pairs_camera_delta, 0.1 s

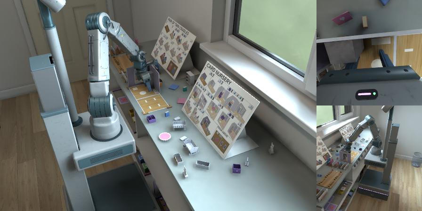R -63 -113 1866, 24 75 62, 36 52 -77, 56. Base. Camera 1710, -5 -82 -57

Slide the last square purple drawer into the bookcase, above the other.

position x=-3 y=+0 z=-2 rotation rx=+0.1 ry=+0.0 rz=-0.1 | base forward=+0 left=+0 turn_left=+0.0
